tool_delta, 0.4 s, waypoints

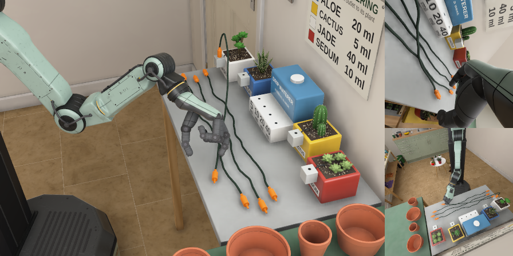R -6 838 983, -3 79 -61, 100 -1 -6, 45, tips 19 12 145, 19 99 146, 8 53 89, -13 48 80. Camera 907, -3 61 79, 100 5 0

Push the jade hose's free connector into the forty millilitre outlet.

R502500510503499502501t500501500i500500500m500500500r500500500
